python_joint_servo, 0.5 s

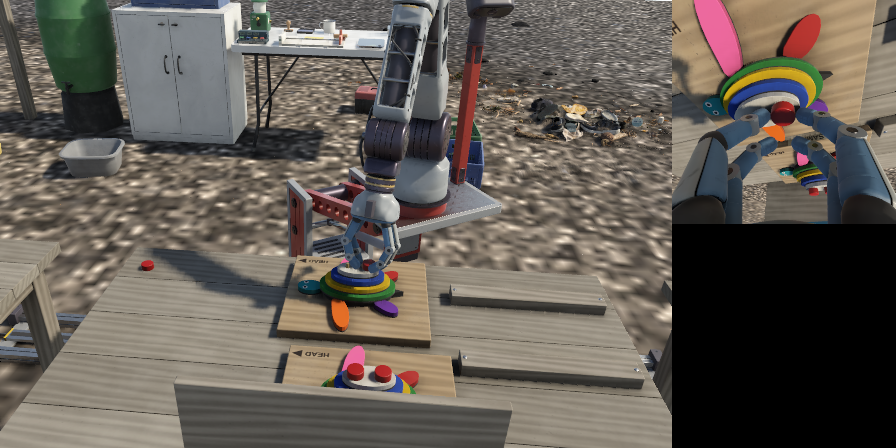R joints 47 11 137 -3 14 -86, 594 -322 110, 21 -24 -95, 75 66 -1, 28, tips 18 -23 147, 18 21 147, -18 16 145, -18 -16 145. Torso joints 355. Camera 1434 -826 752, -77 40 -49, 45 89 2
arm.servo_j([0.823, 0.190, 2.384, -0.054, 0.244, -1.500])
arm.gripper.move(0.028)
arm.move_thumb(0.018, -0.023, 0.147)
arm.move_index(0.018, 0.021, 0.147)
arm.move_middle(-0.018, 0.016, 0.145)
arm.move_ring(-0.018, -0.016, 0.145)
torso.move(0.355)

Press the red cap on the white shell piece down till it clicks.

arm.servo_j([0.823, 0.158, 2.371, -0.046, 0.288, -1.508])
arm.gripper.move(0.024)
arm.move_thumb(0.018, -0.020, 0.147)
arm.move_middle(-0.018, 0.019, 0.147)
arm.move_ring(-0.018, -0.019, 0.147)
